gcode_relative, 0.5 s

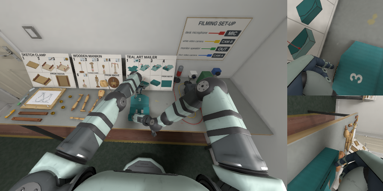R 439 58 50, 70 6 -71, -7 100 2, 54, tips 12 -8 102, 13 81 106, 5 36 63, -8 34 56. L 628 78 52, -41 18 -89, -82 35 45, 60, tips 13 10 103, 12 -89 104, 5 -37 62, -8 -34 56. Base. Camera 130 4 668, 63 3 -78, 5 -100 0

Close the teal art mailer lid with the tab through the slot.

T1 G91 G1 X0.0 Y0.0 Z0.0 A0.0 B0.0 C0.0 S50.4
T2 G91 G1 X-0.5 Y2.1 Z-0.5 A0.0 B0.0 C0.0 S60.1
